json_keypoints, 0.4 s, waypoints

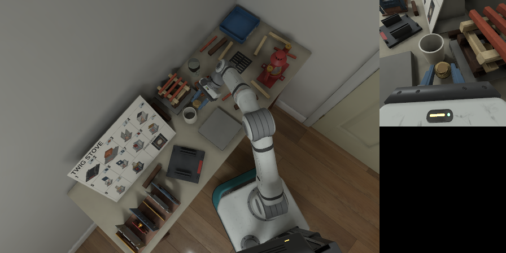R 607 90 41, -17 74 -65, 97 24 1, 40. Camera 142 218 1340, 28 -4 -96, -42 -90 -9
{"arm": {"points": [627.5, 0.3, 118.8, 577.8, 82.6, 41.1, 635.7, 96.6, 41.7]}}

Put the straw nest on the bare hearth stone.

{"arm": {"points": [569.3, -39.6, 171.6, 547.6, 51.2, 90.8, 605.5, 50.2, 95.0]}}
